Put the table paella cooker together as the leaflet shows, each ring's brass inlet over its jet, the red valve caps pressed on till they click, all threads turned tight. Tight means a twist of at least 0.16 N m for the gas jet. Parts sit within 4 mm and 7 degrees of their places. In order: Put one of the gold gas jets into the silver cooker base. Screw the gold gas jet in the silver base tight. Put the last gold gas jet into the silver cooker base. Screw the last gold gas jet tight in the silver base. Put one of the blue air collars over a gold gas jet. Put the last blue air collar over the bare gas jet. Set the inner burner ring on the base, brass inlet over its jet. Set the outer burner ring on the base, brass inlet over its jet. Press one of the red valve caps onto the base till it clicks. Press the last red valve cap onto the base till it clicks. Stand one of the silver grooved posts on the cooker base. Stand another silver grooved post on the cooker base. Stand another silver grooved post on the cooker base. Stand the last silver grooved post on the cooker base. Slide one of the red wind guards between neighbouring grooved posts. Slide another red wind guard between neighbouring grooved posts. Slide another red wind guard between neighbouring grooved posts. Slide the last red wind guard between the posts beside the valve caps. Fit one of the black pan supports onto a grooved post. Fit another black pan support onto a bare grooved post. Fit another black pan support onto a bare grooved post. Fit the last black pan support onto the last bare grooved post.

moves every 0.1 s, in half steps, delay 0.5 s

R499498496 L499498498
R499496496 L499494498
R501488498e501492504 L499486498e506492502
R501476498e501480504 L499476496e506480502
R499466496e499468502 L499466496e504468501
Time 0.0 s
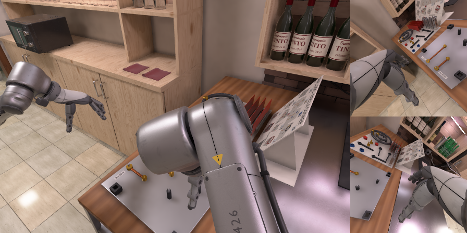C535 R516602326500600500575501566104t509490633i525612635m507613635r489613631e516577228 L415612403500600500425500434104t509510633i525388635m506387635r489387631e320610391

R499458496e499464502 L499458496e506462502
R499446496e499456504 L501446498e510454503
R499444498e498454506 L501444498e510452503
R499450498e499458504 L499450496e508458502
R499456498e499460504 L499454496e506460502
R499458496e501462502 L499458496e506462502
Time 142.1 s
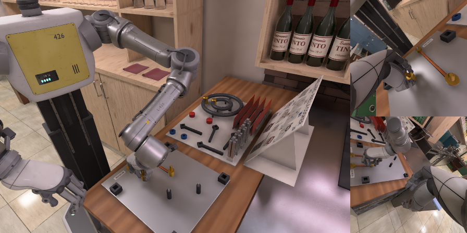C535 R429615327500600500600500505038t514524634i525578635m506578635r489578631e316573313 L463661382500600500568500427015t516465634i526433636m505437634r489453560e503575436

L507496506501530498500t499480493m501500500
Lt499480493m501499500
Lt499480493
Lt499480493i498517494m501498500
L501498504500500500500t499480493
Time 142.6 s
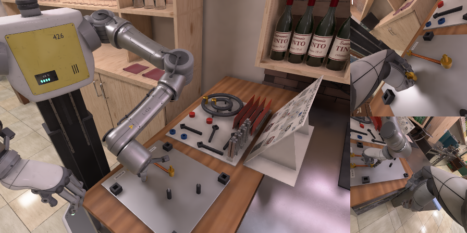C535 R428615327500600500600500505038t514524634i525578635m506578635r489578631e317573313 L462661382500600500533500405012t516465634i526432636m506440633r489453560e498574429

Lt499480493m501498501
Lt499480493
Lt499480493m500498501
L499498504500500500500t499480493
Lt498480493
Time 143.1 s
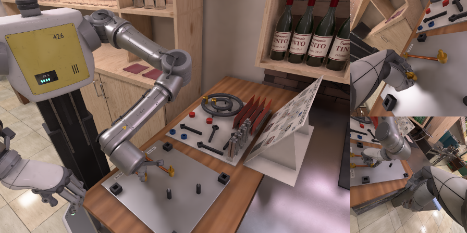C535 R429615327500600500600500505038t514524634i525578635m506578635r489578631e317573313 L462661382500600500520500402012t516464634i526432636m506441633r489453560e497574427

Lt498480493
Lt498480493
L499498504500500500500t498480493
Lt498480493
Lt498480493
Lt498480493
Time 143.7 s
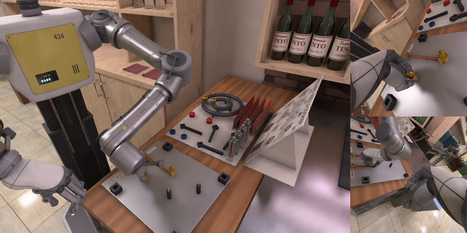C535 R429615327500600500600500505038t514524634i525578635m506578635r489578631e317573313 L461661382500600501521501402013t516465634i527432636m506440633r489453560e497574427

Lt498480493
Lt499490497i498509497
Lt500499500i500501500
Lt500501500i500499500
Lm500499500
Lt500500499i500499500m500498500
Lt500500499i500499500m500498500
Lt499504500i500495500m500494501
Lt499508500i499494499m500490501r500502505
Lt499506500i499496499m500490501r500503507
Lr500503507
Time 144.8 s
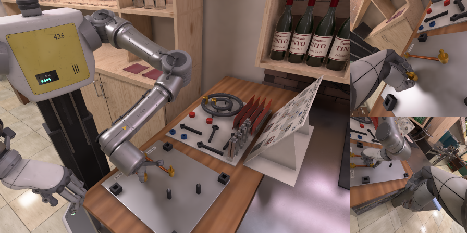C535 R429615327500600500600500505038t514524634i525578635m506578635r489578631e316573313 L461661383500600501521501402017t516467634i527430636m506438634r489453560e496574427

Lr500501506
hold
L503496503
L509494505498502499500m500499500r500500501
L511494505499502498500
L507494506
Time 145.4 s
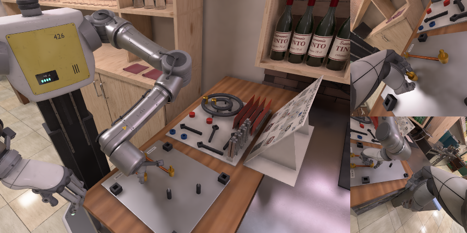C535 R429615327500600500600500505038t514524634i525578635m506578635r489578631e316573313 L461661383500600501521501402032t515474634i526425635m506426635r489457568e496574427

hold
hold
L499498502
hold
hold
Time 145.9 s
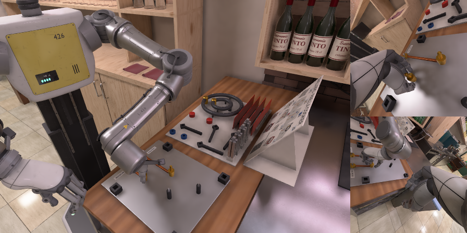C535 R429615327500600500600500505038t514524634i525578635m506578635r489578631e316573313 L463660383501600500520500402033t515474634i526425635m507425635r489457571e497573427

L499502502498462499500t500498500i500502500m500502500
L499506502498426499500t500498500i500501500m500501500
L503504505499406502500t500491499i499504500m500504499r500499498e531514552
L503500505499404502500t500500501i500501500m500501500r500500501
L501498504499402502500t500497500i500502500m500502500r500500501
L501498504499410502500t500491498i500505499m500505499r500500498e534508570
L501498504498442501500t500501500i500499500m500500501r500499500
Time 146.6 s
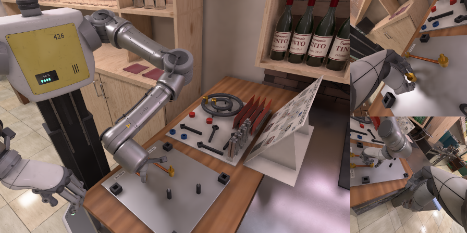C535 R429615327500600500600500505038t514524634i525578635m506578635r489578631e316573313 L463660383501600500536500407031t515473634i526426635m507426635r489457571e498574428

L499498504498476501500i500498501m500498501r500500501
Lt499505501i500497501
hold
Lt500499501i500502500m500502500
Lt501495500i500506500m500505500
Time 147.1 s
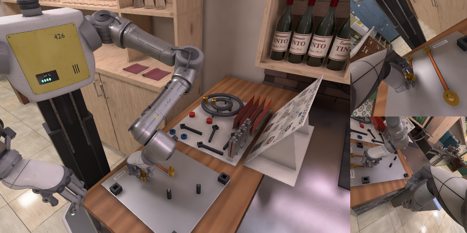C535 R429615327500600500600500505038t514524634i525578635m506578635r489578631e316573313 L463660383501600501592500460021t516467633i525430635m507431634r489456570e506576444

Lt501494500m500505500
Lt501494500i500506500m500505500
Lt500499500i500506500m500505500
Li500501500m500505500
Lt501493498i499504499m500502499
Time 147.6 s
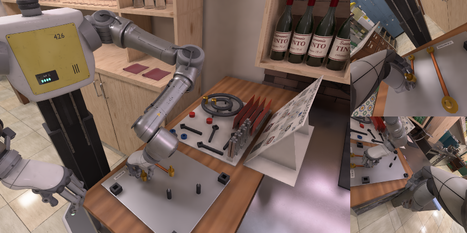C535 R429615327500600500600500505038t514524634i525578635m506578635r489578631e316573313 L463660383500600500594500465026t515471635i525428636m507429635r489456572e508576447

Lt502483495i499507497m500505497r500500497
Lt503475492i498512496m500508495
Lt503474491i498513495m500510495r500500497
L499498502500502500500t503475492r500500497
L499498504500518500500t503475492r500500497
L499498504500536500500t503475492r500500497
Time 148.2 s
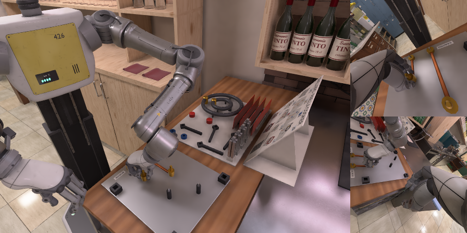C535 R429615327500600500600500505038t514524634i525578635m506578635r489578631e316573313 L463660383500600500594500465018t515469635i526434636m507435636r489456572e508576447

L499498504501546498500t503476492r500500497
L499498504501548498500t503476491m499509496r500499497
L501498504500548500500t502476491i498515495r500499497e479494457
L501498504500548500500t502476492m499507497
L501498504501548498500t502477492i497515495m500507497r500499498
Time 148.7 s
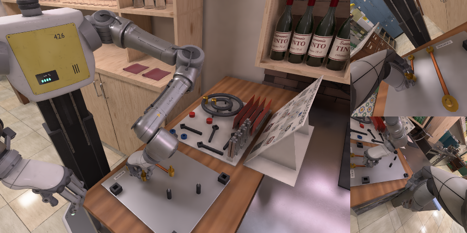C535 R429615327500600500600500505038t514524634i525578635m506578635r489578631e316573313 L463660383500600500592500461015t516466634i526434636m507435635r489456567e507576446

L500498506501548498500t502477492
L500498506501550498500t502477492m501506497r500499499
L502498507501550498500t502477492r500499499
L504498507500548500500t502477492i497516494m500503498
L507496506500544500500t502477492i497517494e484490475
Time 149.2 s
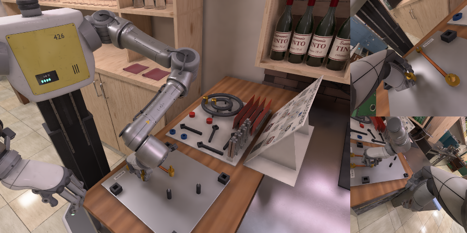C535 R429615327500600500600500505038t514524634i525578635m506578635r489578631e316573313 L463661382500600500569500427014t516465634i527434636m506437634r489455562e503576437

L507496506501530498500t502477492m500500499
Lt502477492m501500500
Lt502478492i497518493m501499500
Lt502478492
L501498504500500500500t501478492
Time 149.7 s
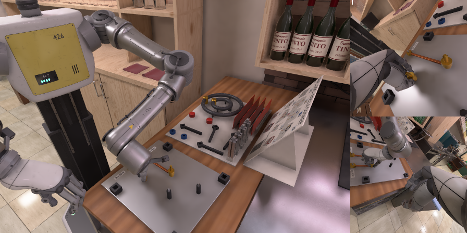C535 R428615327500600500600500505038t514524634i525578635m506578635r489578631e317573313 L462661382500600500533500406012t516465634i526433636m506441633r489454560e498575429

Lt501478492
Lt501478492
L503498505t501478492m500499501
L499498504500500500500t501478492
Lt501478492i496519493
Lt501478492m501498500
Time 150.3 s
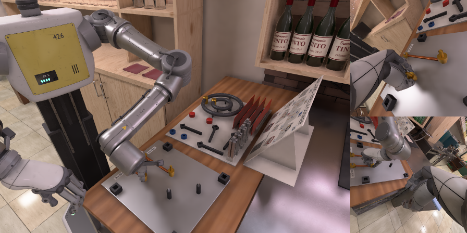C535 R429615327500600500600500505038t514524634i525578635m506578635r489578631e317573313 L462661382500600501521501402011t516464634i527432636m506442633r489454560e497574427

Lt501478492
Lt501478492
Lt501478492m500498501
Lt501478492
Lt501478492
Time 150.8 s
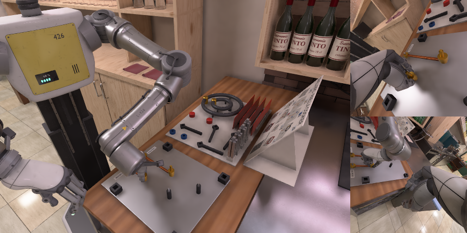C535 R429615327500600500600500505038t514524634i525578635m506578635r489578631e317573313 L461661382500600501521501402011t516464634i527432636m506441633r489454560e496574427

Lt501478492
Lt500488497i498511497m500499501
Lt500499500i500501500m500499500
Lt500501500i500499500
hold
Lt500500499i500499499m500498500
Lt500500499m500498500
Lt499503500i500496500m500494501
Lt499508500i500494500m500486502r500502505
Lm501486502r500503507
L499498502t499504500i499498500m501492501r500503507
Li499500500r500501506
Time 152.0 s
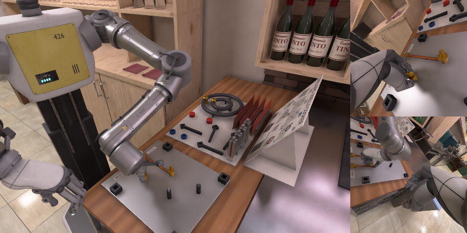C535 R429615327500600500600500505038t514524634i525578635m506578635r489578631e316573313 L461661383500600501521501402016t516467634i526430636m506440633r489454560e496574427

Lt500499500i500501500
L503498503r500499503
L507494506
L509492507498502499500r500500501
L507492506
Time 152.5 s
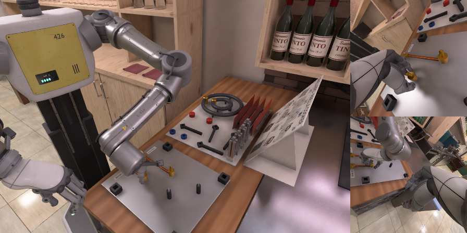C535 R429615327500600500600500505038t514524634i525578635m506578635r489578631e316573313 L461661382500600501521501402034t514474634i526424636m507425635r489457568e496574427

hold
hold
hold
L499498502
hold
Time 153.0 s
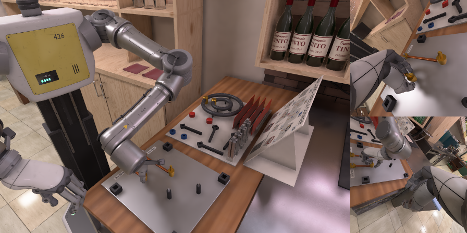C535 R429615327500600500600500505038t514524634i525578635m506578635r489578631e316573313 L463660383500600500520500402032t515473634i526425636m507425635r489457571e497574427

hold
L499476504t500502500i500498500m500498500
L502454509500498500500
L519448535500486500500
L541462568500470500500t500501500
L560484596500458500500e566478606
L570500611500452500500e564482626
L574508619500450500500e555486636
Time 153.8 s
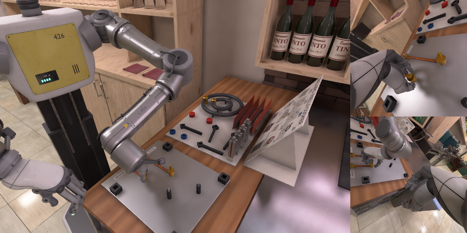C535 R429615327500600500600500505038t514524634i525578635m506578635r489578631e316573313 L463658383500600500520500402033t515474634i526425636m507425635r489457572e498573428

L574510621501448502500e545484642
L570510618501448502500
L571510616502448501500
L568508613500450500500
L564508605500454500500
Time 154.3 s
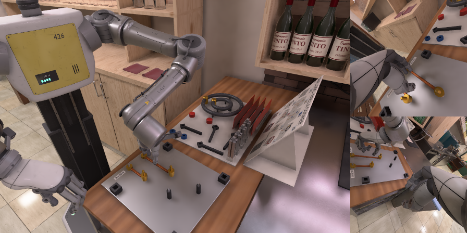C535 R429615327500600500600500505038t514524634i525578635m506578635r489578631e316573313 L473651400501600499545499410036t514475634i526423636m507423635r489457572e511566448

L552508588500464500500e496476586
L540510563500472500500
L523510538500482500500
L511510520
L504508507502498501500
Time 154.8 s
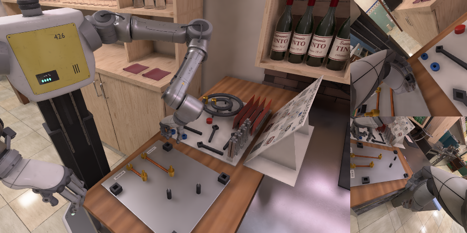C535 R429615327500600500600500505038t514524634i525578635m506578635r489578631e316573313 L492654429501600500580499439036t514475634i526423636m507423635r489457572e519561485

L501506504
hold
hold
hold
hold
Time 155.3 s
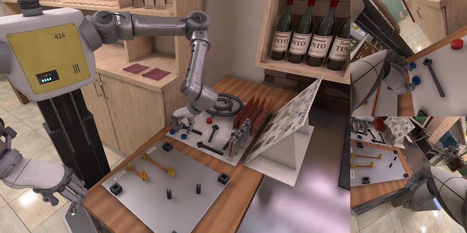C535 R429615327500600500600500505038t514524634i525578635m506578635r489578631e316573313 L501656444500600500591500458036t514475634i526423636m507423635r489457572e517557501

hold
L496498499
hold
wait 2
L498516499498498499500
L499530498
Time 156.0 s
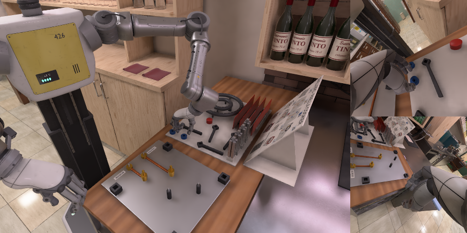C535 R429615327500600500600500505038t514524634i525578635m506578635r489578631e316573313 L501657444500600500591500459036t514475634i526423636m507423635r489457572e517558501

L498532499
L498522499
L498514501
L498506501
L498502501
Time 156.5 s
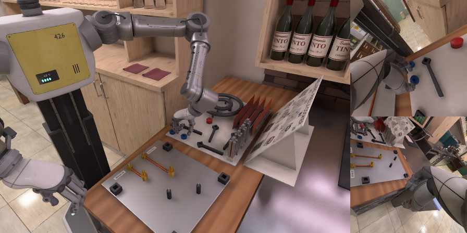C535 R429615327500600500600500505038t514524634i525578635m506578635r489578631e316573313 L501659444500600500591500459036t514475634i526423636m507423635r489457572e517558500

hold
hold
Lt501497500i500505500m500503500
Lt501495500i500506500m500505500
Li500507499
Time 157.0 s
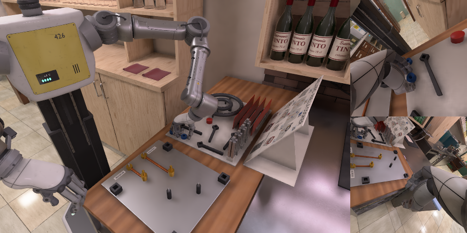C535 R429615327500600500600500505038t514524634i525578635m506578635r489578631e316573313 L501664444500600500591500459036t514475634i526423636m507423635r489457572e517562499

Lt501496500i499508499m500505500
Lt501497500i499506500m500505500
Lt500501500i499500500m500505500
Lt500499500i500502500m500501500
Lt501494499i500503499m500501499r500500499
Lt501489498i500505499m500502499r500500497
